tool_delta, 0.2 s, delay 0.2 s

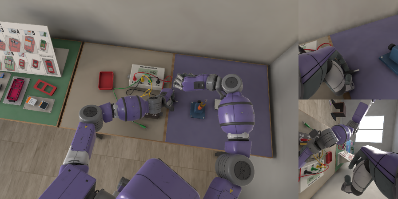R 140 783 376, -38 59 72, -91 -8 -41, 10, tips 18 29 106, 17 65 108, 6 43 74, -10 40 66. L 139 1072 367, 38 92 -9, -23 0 -97, 2, tips 18 -33 107, 19 -57 108, 6 -43 74, -10 -41 66. Base. Camera 1068, 1 94 33, 100 -1 0

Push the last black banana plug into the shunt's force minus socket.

R500500500t500500500i500500500m500500499r500501499 L504500490500500500499t500496498i501505497m500500497r500500497 B500500500
